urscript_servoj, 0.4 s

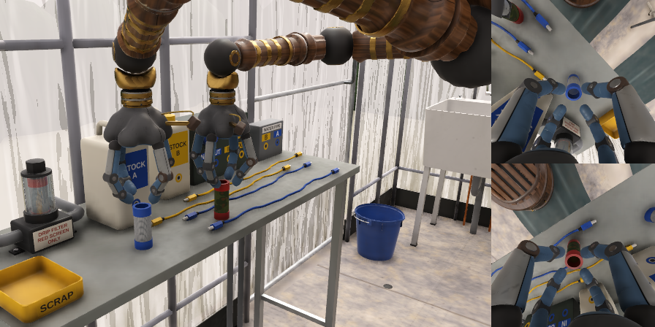R joints -4 87 -91 82 87 -88 71, 598 240 103, -1 0 -100, 97 26 -1, 48, tips 0 -35 177, 33 0 176, 0 33 176, -33 0 176. L joints 69 108 -109 106 104 -67 29, 627 463 122, 0 -1 -100, -100 4 0, 49, tips 0 35 177, 33 0 177, 0 -34 176, -33 0 177. Torso joints 304. Base. Camera -87 1067 462, 57 -77 -29, -80 -60 2
servoj([-0.0621, 1.5113, -1.5944, 1.4369, 1.5154, -1.5387, 1.2424]) # right
rq_move(192) # right
set_thumb([0.000, -0.035, 0.177]) # right
set_index([0.033, 0.000, 0.176]) # right
set_middle([0.000, 0.033, 0.176]) # right
set_ring([-0.033, 0.000, 0.176]) # right
servoj([1.1997, 1.8885, -1.9029, 1.8466, 1.8091, -1.1743, 0.5067]) # left
rq_move(190) # left
set_thumb([0.000, 0.035, 0.177]) # left
set_index([0.033, 0.000, 0.177]) # left
set_middle([0.000, -0.034, 0.176]) # left
set_ring([-0.033, 0.000, 0.177]) # left
set_torso([0.304])
set_base([0.000, 0.000, 0.0000])

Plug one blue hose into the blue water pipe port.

servoj([-0.0635, 1.4991, -1.6257, 1.4328, 1.5054, -1.5032, 1.2423]) # right
rq_move(180) # right
set_thumb([0.000, -0.038, 0.179]) # right
set_index([0.039, 0.000, 0.179]) # right
set_middle([0.000, 0.039, 0.179]) # right
set_ring([-0.039, 0.000, 0.179]) # right
servoj([1.1792, 1.8541, -1.9627, 1.8399, 1.7586, -1.1256, 0.6527]) # left
rq_move(180) # left
set_thumb([0.000, 0.039, 0.179]) # left
set_index([0.038, 0.000, 0.179]) # left
set_middle([0.000, -0.039, 0.179]) # left
set_ring([-0.038, 0.000, 0.179]) # left
set_base([0.000, 0.000, 0.0002])
